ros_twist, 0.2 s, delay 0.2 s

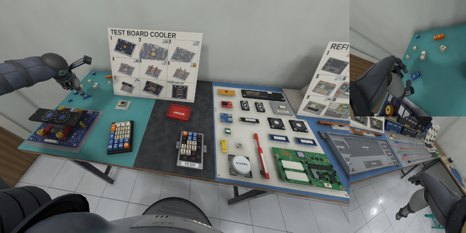R 109 -700 1007, 0 0 -100, 53 -85 0, 96, tips 15 -12 123, 21 106 124, 4 106 125, -13 107 122, -28 104 102. L 547 540 899, 0 0 -100, -65 -76 0, 11, tips 17 -28 106, 18 -66 108, 7 -43 74, -10 -40 66, -21 -39 60. Base. Camera 125 12 1336, 61 10 -78, 16 -99 0

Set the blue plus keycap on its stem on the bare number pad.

right_twist: {linear: {x: 0.000, y: 0.000, z: 0.000}, angular: {x: 0.00, y: 0.00, z: 0.00}}
right_gripper: {position: 0.096}
right_thumb: {thumb_x: 0.000, thumb_y: 0.000, thumb_z: 0.000}
right_index: {index_x: 0.000, index_y: 0.000, index_z: 0.000}
right_middle: {middle_x: 0.000, middle_y: 0.000, middle_z: 0.000}
right_ring: {ring_x: 0.000, ring_y: 0.000, ring_z: 0.000}
right_little: {little_x: 0.000, little_y: 0.000, little_z: 0.000}
left_twist: {linear: {x: 0.001, y: 0.004, z: -0.004}, angular: {x: 0.00, y: 0.00, z: 0.00}}
left_gripper: {position: 0.012}
left_thumb: {thumb_x: 0.000, thumb_y: 0.000, thumb_z: 0.000}
left_index: {index_x: 0.000, index_y: 0.000, index_z: 0.000}
left_middle: {middle_x: 0.000, middle_y: 0.000, middle_z: 0.000}
left_ring: {ring_x: 0.000, ring_y: 0.000, ring_z: 0.000}
left_little: {little_x: 0.000, little_y: 0.000, little_z: 0.000}
cmd_vel: {linear: {x: 0.000, y: 0.000}, angular: {z: 0.00}}
